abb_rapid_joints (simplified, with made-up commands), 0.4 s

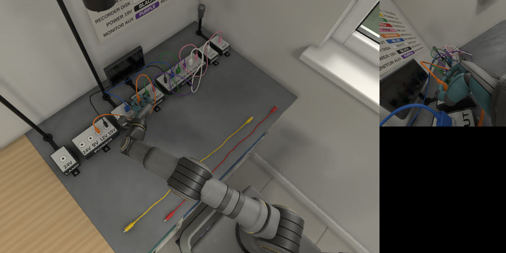R joints -22 66 -14 72 86 -61 45, 692 -33 876, 96 -23 -14, -24 -97 -2, 1, tips 15 29 90, 15 47 92, 6 38 53. Torso joints 492. Base. Camera 213 205 1655, 29 -34 -90, -70 -72 5
MoveAbsJ [-22.4,65.5,-13.6,72.0,86.1,-60.5,45.4], v10, fine, tool0;
g_MoveTo 0.8;
Set_thumb [15.1,29.2,90.0];
Set_index [15.4,47.0,91.8];
Set_middle [5.6,38.1,52.8];
Set_torso [491.8];
Set_base [0.0,0.0,0.0];

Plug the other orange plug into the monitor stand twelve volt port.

MoveAbsJ [-21.6,69.7,-14.7,68.7,84.4,-61.1,49.4], v50, fine, tool0;
g_MoveTo 0.0;
Set_thumb [18.1,51.1,76.9];
Set_index [21.2,26.2,74.6];
Set_middle [5.6,38.2,52.7];
Set_base [0.0,0.2,0.0];
